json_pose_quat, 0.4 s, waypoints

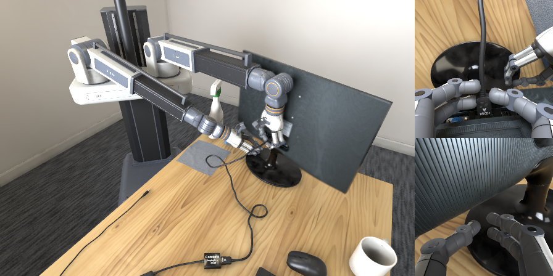R 524 513 35, 26 86 -44, 96 -29 1, 8, tips 0 -14 145, 12 12 147, -12 12 146. L 617 504 131, -9 3 -100, -97 -25 8, 11, tips 0 15 129, 12 -12 129, -12 -15 130. Camera 1268 141 680, -79 16 -59, 20 98 -1
{"right": {"position": [0.524, 0.513, 0.035], "rotation": [0.315, -0.679, -0.507, -0.428], "gripper": 0.008, "thumb": [0.000, -0.014, 0.145], "index": [0.012, 0.012, 0.147], "middle": [-0.012, 0.012, 0.146]}, "left": {"position": [0.617, 0.504, 0.131], "rotation": [0.013, 0.788, -0.614, -0.045], "gripper": 0.011, "thumb": [0.000, 0.015, 0.129], "index": [0.012, -0.012, 0.129], "middle": [-0.012, -0.015, 0.130]}}

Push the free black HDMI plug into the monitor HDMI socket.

{"right": {"position": [0.524, 0.513, 0.020], "rotation": [0.312, -0.686, -0.510, -0.415], "gripper": 0.015, "thumb": [0.000, -0.014, 0.146], "index": [0.012, 0.013, 0.146], "middle": [-0.012, 0.024, 0.151]}, "left": {"position": [0.617, 0.507, 0.128], "rotation": [0.014, 0.788, -0.614, -0.045], "gripper": 0.000, "thumb": [0.000, 0.000, 0.119], "index": [0.012, -0.002, 0.124], "middle": [-0.012, -0.001, 0.124]}}
